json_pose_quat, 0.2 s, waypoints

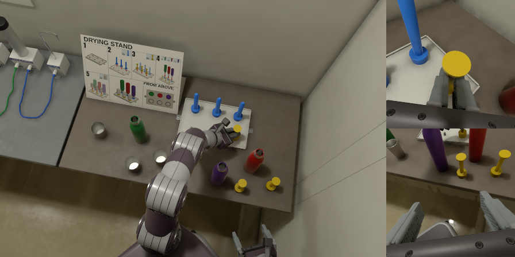R 293 8 989, 32 68 -66, 90 -43 0, 94. L 539 339 873, 79 -14 -59, -18 -98 -1, 13. Base. Camera 65 68 2193, 25 28 -93, 78 -62 2
{"right": {"position": [0.293, 0.008, 0.989], "rotation": [0.219, -0.770, -0.489, -0.346], "gripper": 0.094}, "left": {"position": [0.539, 0.339, 0.873], "rotation": [0.035, 0.889, -0.081, 0.449], "gripper": 0.013}, "base": [0.000, 0.000, 0.000]}

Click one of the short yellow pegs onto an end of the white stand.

{"right": {"position": [0.295, 0.009, 0.989], "rotation": [0.219, -0.771, -0.489, -0.344]}, "left": {"position": [0.539, 0.339, 0.855], "rotation": [0.035, 0.895, -0.080, 0.437], "gripper": 0.000}}
